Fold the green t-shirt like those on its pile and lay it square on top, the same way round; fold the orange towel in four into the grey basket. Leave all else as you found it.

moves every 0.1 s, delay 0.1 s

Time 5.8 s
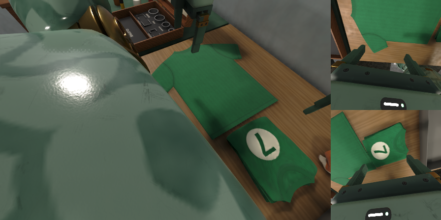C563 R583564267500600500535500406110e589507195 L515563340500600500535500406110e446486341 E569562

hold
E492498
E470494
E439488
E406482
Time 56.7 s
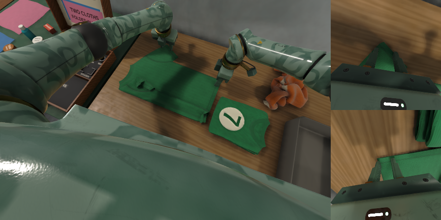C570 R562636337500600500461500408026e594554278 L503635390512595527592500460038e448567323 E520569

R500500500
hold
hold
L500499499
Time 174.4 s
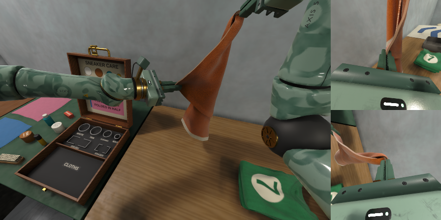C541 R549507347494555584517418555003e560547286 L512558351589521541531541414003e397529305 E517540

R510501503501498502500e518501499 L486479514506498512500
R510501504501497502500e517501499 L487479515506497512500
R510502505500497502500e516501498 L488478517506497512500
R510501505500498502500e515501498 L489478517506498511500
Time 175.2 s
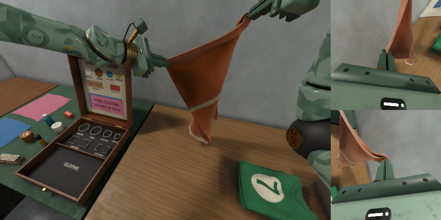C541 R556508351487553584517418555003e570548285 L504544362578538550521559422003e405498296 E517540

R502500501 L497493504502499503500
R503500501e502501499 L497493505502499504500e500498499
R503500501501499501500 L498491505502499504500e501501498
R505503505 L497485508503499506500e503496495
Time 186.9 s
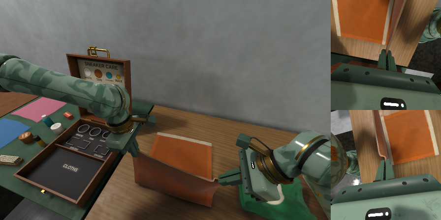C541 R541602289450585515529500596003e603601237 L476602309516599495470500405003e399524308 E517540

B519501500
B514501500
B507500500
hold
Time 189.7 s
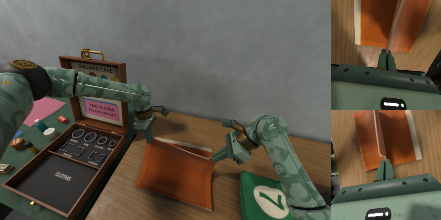C541 R549623319445583502529517594003e586602250 L485623339511597479471483406003e421540319 E517540

hold
R500501500
hold
L499500500
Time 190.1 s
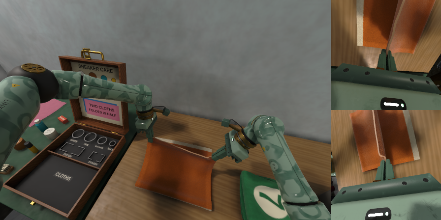C541 R549625320445584502529517594003e585602251 L485625340512597479471483406003e422541319 E517540

R500499500
hold
hold
R501501502 L500500501
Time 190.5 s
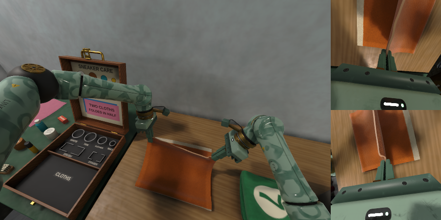C541 R549625321445584502529517594003e585602251 L485625341512597479471483406003e422541319 E517540

R502503505 L501502503
R503505509 L502506506499500500500
R503507511 L502508508498501501500
R503510513501500500500 L502509510
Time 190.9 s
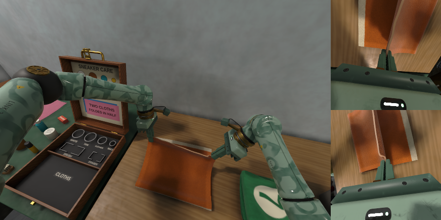C541 R550627324445584502529517594003e584601254 L486627343511597477471481406003e425543320 E517540

R504511515 L503511511499500500500
R505511516 L503512511498500500500
R504512516501500499500 L502512511498500501500
R504513515 L503512511499500501500
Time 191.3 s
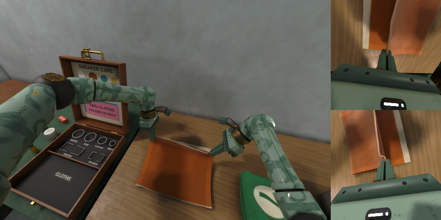C541 R552632331445583502529517594003e580598258 L487632348510596474471478407003e431548321 E517540

R504512515501500499500 L503513511499500501500
R504512514502500499500 L502513511499500501500
R504512514 L502513511498500500500
R504512513502500499500 L502513510
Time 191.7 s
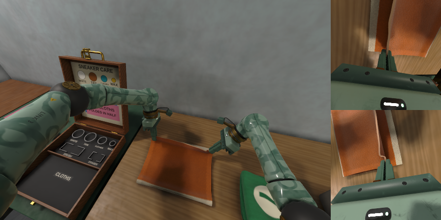C541 R554638338445584504529515595003e578594263 L488638353510595472471476408003e438555321 E517540

R503511512 L502513509499500501500
R503509509 L501510507
R503507506501500499500 L501507505
R501503503 L501504503500500500500
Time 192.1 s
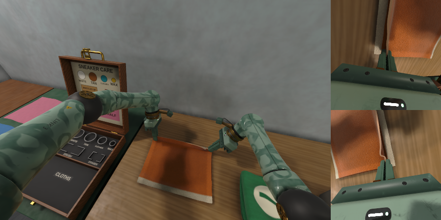C541 R555643342446584505529513595003e576590267 L489643357509595471471474408003e445560320 E517540

hold
hold
R500500500 L499499499
hold
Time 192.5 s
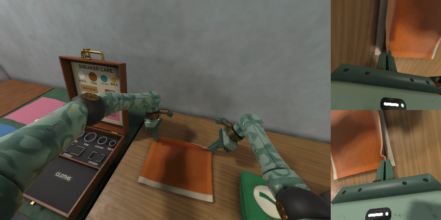C541 R555643343446584505529512595003e576590268 L489644357509595471471474408003e446561320 E517540

hold
hold
R501500500501500500510 L500499501500500500510
R501500501501501500513 L500499501500500500513
R501500502501501500500 L501500502
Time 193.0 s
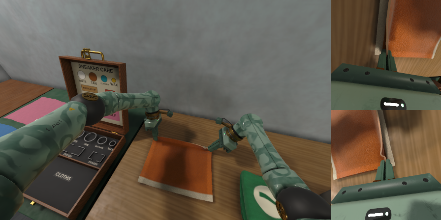C541 R555643343446584506529512595015e576590268 L489643357509595471471474408016e446561319 E517540

R501499502502500500507 L501500503500500501507
R501498502503500499500 L501499504500499501500
R502497502503501498504 L502497505502499500504
R503491502504503496500 L502492507504497500500
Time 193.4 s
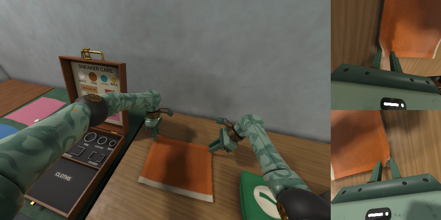C541 R555642344447584509530508595027e577591267 L489643359509595471472474408027e448562319 E517540

R504485501506505494503 L501486509506496501503
R504481500506505494500 L502481509508496501500
R502479499505506494503e501511489 L502479508508495501500
R498480498502510494500 L501482504506491501500e483485502
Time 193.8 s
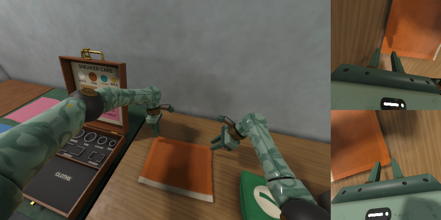C541 R557636344455587519536498593033e578596261 L490637363509598481477483404030e443554321 E517540

R493483496498514495500 L499485500504486501505
R487484492495516496500 L499486498504484502500
R481484487494517496504 L500486497503483502500
R475484483494517496500 L500486497503482502500
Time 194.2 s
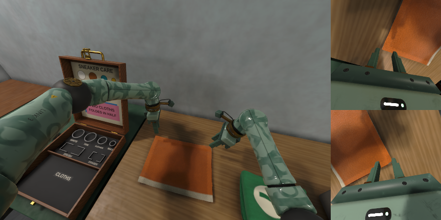C541 R553628342467591524555498583037e576599259 L490631363509599490498490401035e437548321 E517540

R469485481494517495500 L499487496503482502503
R466487480494518495500 L498489495503483502500
R465488480494518496503 L499490495503483502500
R465491480493517496500e469503501 L499492496503483502500
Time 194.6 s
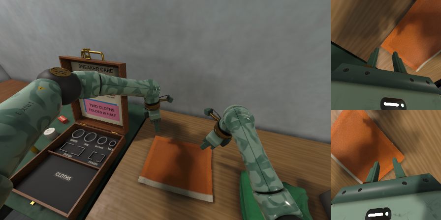C541 R540622334480595524575500566040e567602258 L490626361508600497525495403038e433541321 E517540

R466493481493517496500e473500503 L499494496503483502503e499485499
R467496484495518497500e487497505 L498497497503483501500e500486499
R469498485496518498500e497494508 L499498497502483501500
R470499486496518499500e501492509 L499499497501483500500e497497499
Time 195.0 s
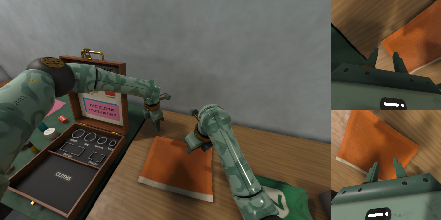C541 R525620326490598520590500544040e560601260 L489624360506600503549500413041e433536321 E517540

R470500487497518500503e501490511 L499499497501482499500e494502499
R469500487497517500500e500488512 L498500497501482499500
R469501487497517501500e499485514 L499499497500482500503
R469501488497518501500e497483516 L499499497500483500500e498500500
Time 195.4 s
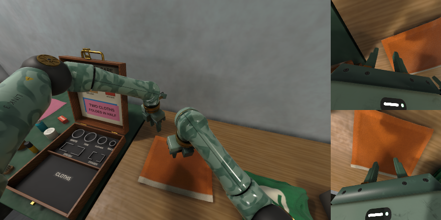C541 R512620320496598517598500519043e560596265 L489624359506600506571501430041e432535321 E517540

R468502488498518501500e493482517 L499500497501483500500e495504500
R466503489498518500500e489480517 L498500497501482499500
R467503489497518500500e486478516 L498499498501483499500
R470503490497516501500e483481512 L499499498501484500500
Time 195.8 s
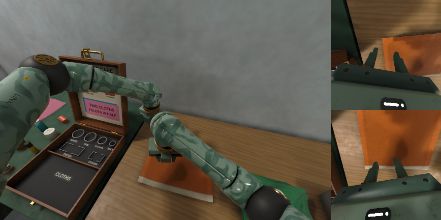C541 R498622315501599514600500492043e555587272 L488623358504600509587500451044e430535320 E517540

R472504492498514501500e480489506 L500500497500486500500e499501500
R478504494499511501500 L499500498500489500500
R484503495499508500500 L498500499500492500500e497505500
R492501497
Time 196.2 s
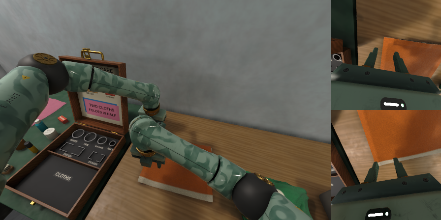C541 R487623312503599511596500472043e547584273 L488623357503599510595501468044e430536320 E517540

R497500499500501501500 L500499499500499500500
hold
hold
R497504499503499498500 L502504501500500499500
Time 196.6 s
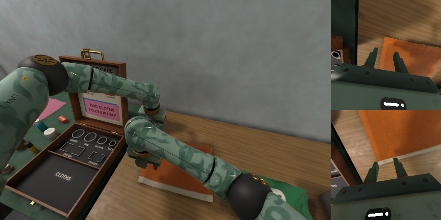C541 R485624312503599510595500470043e547584273 L488624357502600510596501471044e430536320 E517540

R493509498505499497500 L503509502499499498500
R490514498508498496500 L504516502498498497500
R488519498511497495500 L504521503498498497500
R489523499512497494500 L504524503498498497500
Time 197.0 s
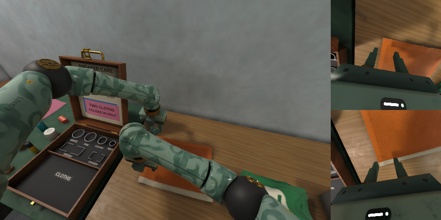C541 R482629311507598519596498472043e543586271 L489629358505600508596497472044e431542321 E517540

R491525499511497494500 L503526503498498497500
R493525499507498495500 L502527502499498497500
R495522499e493500498 L501524501500499498500
R498517499500499499500e497496502 L500518501500500499500
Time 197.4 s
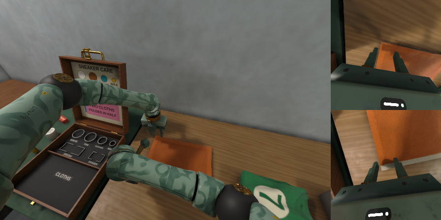C541 R479640311515594532597494475043e538588268 L490640359509599505597492475044e434550321 E517540

R500512500e499496503 L500513501500500499500
L500507500
R500501500 L500502499
hold
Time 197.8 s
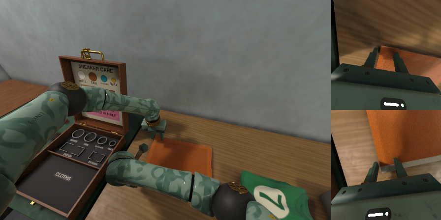C541 R478644311515594532597493476043e538587269 L490645360510599505596491475044e434553321 E517540

hold
hold
R500501499 L500501500
R500502500 L500502500
R501502501 L500502499
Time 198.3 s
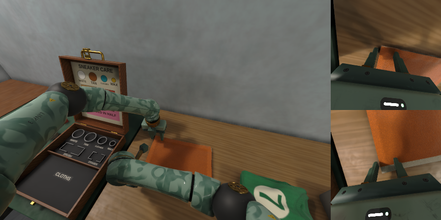C541 R478645311515594532597493476043e538587269 L490646360510599505597491475044e435553321 E517540

R501502501 L501502500
R500502500 L501503500
R500502500
R500502500 L500502499
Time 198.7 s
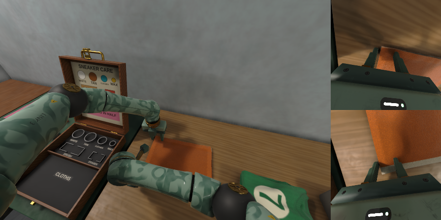C541 R479646312515594532597493476043e538587269 L491647360510599505597491475044e435554321 E517540

R501503501 L500503499
R501503501
R501503501
hold
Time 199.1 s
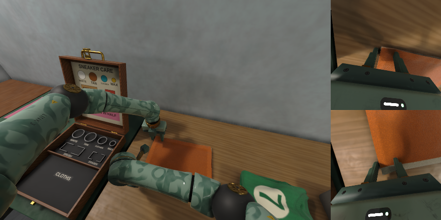C541 R479647312515594532597493476043e537587269 L491647360511599505596491475044e435555321 E517540

L500503500
hold
hold
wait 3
R501502500500500500492 L501503499500500500493
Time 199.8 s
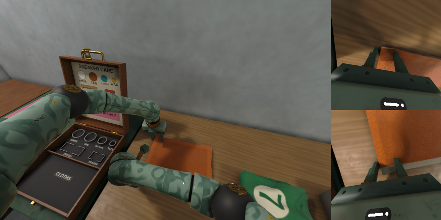C541 R479647312515594532597493476043e537587269 L491647360511599505596491475044e435555321 E517540

R502502500 L502503499
R503502500500500500494 L502502499500500500489
R504502500 L502503499499500499500
R504502500500500499495 L502503499499500499493
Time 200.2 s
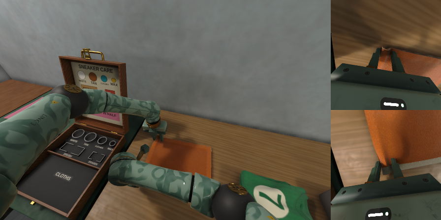C541 R480647312516593532597492476030e538588269 L492647360512599505596489475031e435555321 E517540

R504502499 L503502499500500499500
R504503499499501499494 L502503499500500499495
R504502499 L502503499499500498500
R504503500499500499495 L502503499499500498494
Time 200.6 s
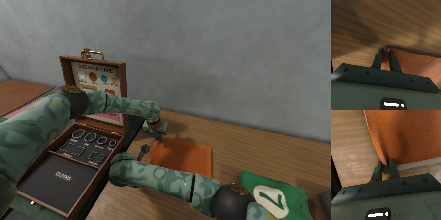C541 R481647312518593531596490475019e538588269 L493647360515599504596486476020e435556321 E517540

R504503500499500498500 L503502499499501498500
R504502499499500498494 L503503499499501498495
R505502499 L503503499499500498500
R505503500500500499493 L503502498500500498494
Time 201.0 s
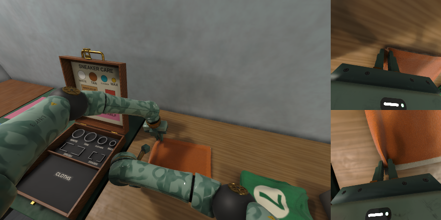C541 R482646312520593531596488476013e538588269 L494647359519598503595483475012e434556320 E517540

R504503500500500498494 L502502498500500498494
R503503499499500499494 L501503499499500499495
R502503499499501500494 L500503500499500500495
R502503500499501500495 L500503500500500500500
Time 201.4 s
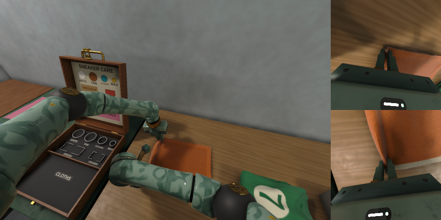C541 R483646311521593530596487475011e538588269 L495647359521598502595481475009e434557320 E517540

hold
hold
R502503500500500500500
hold
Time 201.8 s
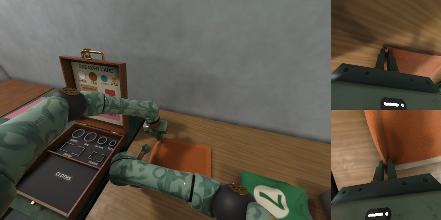C541 R483646312521593530596486475011e538588269 L495647359521598502595480475009e433557320 E517540

hold
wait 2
R503499499500500501500 L501499499501500502500
R504495499500500502500 L502495499501500503500
R505490499500500503500 L505490499501499505500
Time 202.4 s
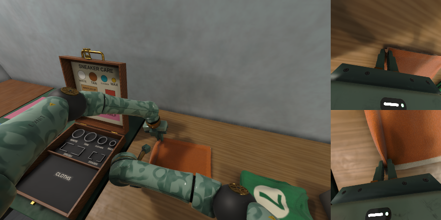C541 R483646311520593531596488475011e540588269 L495646359520598503595482475008e434556320 E517540

R506486498500500504500 L507485499502499506500
R508483498501500506500 L508482498503500507500
R510483497501500506500 L510481497503500508500
R511483497501500506500 L512482496503500508500
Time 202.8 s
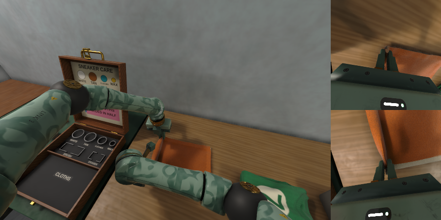C541 R486639311513594532597495475010e549589270 L498640358510599507597491475008e439549321 E517540

R512484497501500506500 L512483497503500508500
R513485496500500506500 L513485496502500508500
R513487496500500506500 L513487496502500507500
R510491497500500505500 L510490497502500506500
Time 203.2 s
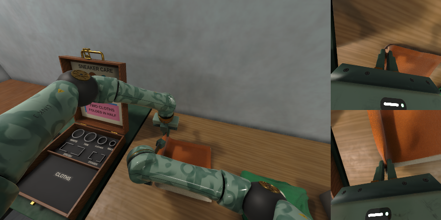C541 R491632309504594533597505476010e559590270 L503633356499599510597504475008e448544322 E517540

R507494498 L507493498502500504500
R503497499500501501500 L504497499
hold
hold
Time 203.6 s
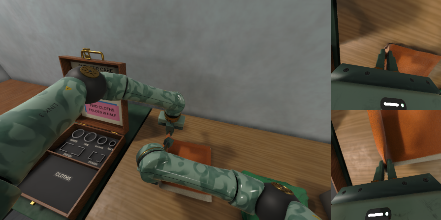C541 R494630308500594533596509475010e562590270 L506631356494599513596509475008e452543321 E517540

hold
B500496500
B501485500
R502499499 B502471500
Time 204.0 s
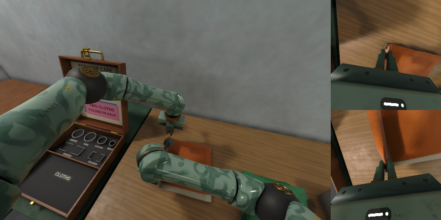C541 R494630308501594533596508475010e563590270 L507631356495599512597508475008e453543321 E517540

R504499499 B502458500
B502450500
B503448500
L500499499 B503453500
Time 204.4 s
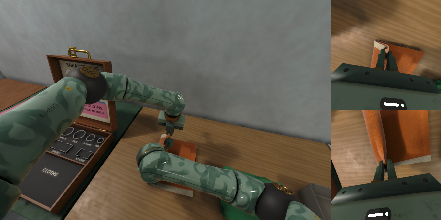C541 R494630309500594533596509475010e562590271 L506631356494599513596509475008e451543322 E517540

B502461500
B501474500
B501489500
hold
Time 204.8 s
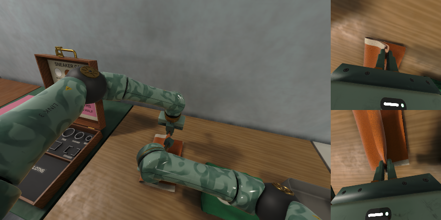C541 R494630309500594533596509475010e561590271 L506630356494599513596509475008e450543322 E517540

hold
hold
hold
hold
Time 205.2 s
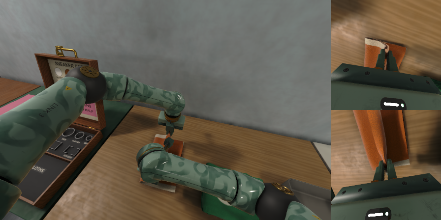C541 R494630309500594533596508475010e562590270 L506631356494599513596509475008e451543321 E517540

hold
hold
hold
hold
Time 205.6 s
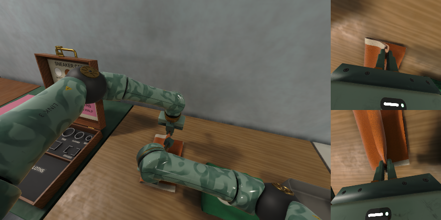C541 R494630309500594533596508475010e562590270 L506631356494599512596509475008e451543321 E517540

R501501499500500501500 L501501499501500502500
R502503499501500503500 L502503499501500504500
R505505498501500505500 L504505498501500506500
R506506497501500507500 L505506498502500508500
